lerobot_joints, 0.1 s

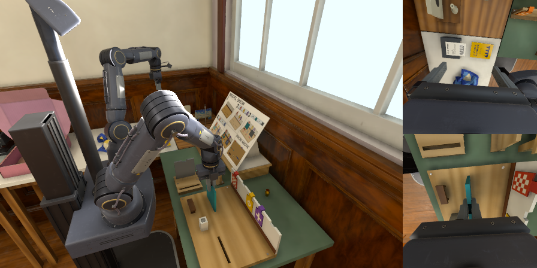R joints 3 31 18 114 -40 48 -46, 408 -146 93, 1 0 -100, 100 0 1, 7. L joints 19 7 -28 72 -10 87 -47, 312 559 322, 0 0 -100, 0 -100 0, 110. Torso joints 522. Base. Camera 190 -758 719, 25 83 -49, 95 -31 -3
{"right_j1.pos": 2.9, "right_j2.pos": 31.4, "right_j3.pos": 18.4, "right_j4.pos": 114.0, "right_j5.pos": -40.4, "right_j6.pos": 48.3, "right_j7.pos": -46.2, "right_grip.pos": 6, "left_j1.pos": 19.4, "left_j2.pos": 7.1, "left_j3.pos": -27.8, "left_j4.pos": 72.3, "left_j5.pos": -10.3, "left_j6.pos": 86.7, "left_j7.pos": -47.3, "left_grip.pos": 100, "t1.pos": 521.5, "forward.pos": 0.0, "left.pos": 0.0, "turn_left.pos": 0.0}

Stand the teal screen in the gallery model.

{"right_j1.pos": 2.9, "right_j2.pos": 32.0, "right_j3.pos": 18.1, "right_j4.pos": 113.9, "right_j5.pos": -40.7, "right_j6.pos": 48.0, "right_j7.pos": -46.0, "right_grip.pos": 4, "left_j1.pos": 19.4, "left_j2.pos": 7.1, "left_j3.pos": -27.8, "left_j4.pos": 72.3, "left_j5.pos": -10.3, "left_j6.pos": 86.7, "left_j7.pos": -47.3, "left_grip.pos": 100, "t1.pos": 521.6, "forward.pos": 0.0, "left.pos": -0.1, "turn_left.pos": 0.0}
